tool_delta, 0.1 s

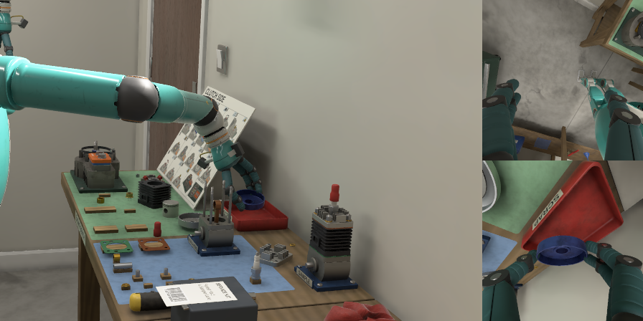R 44 474 1679, 50 86 -2, 38 -20 90, 68, tips 0 -45 146, 12 41 146, -12 41 147. L -700 241 2163, 0 100 0, 63 0 -77, 126, tips 0 75 145, 12 -74 147, -12 -74 147. Base. Camera 544, 1 22 97, 100 -6 0

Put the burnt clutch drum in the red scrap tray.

R494505507504489478486t500524496i500479497m500482497 L500500500 B500500500
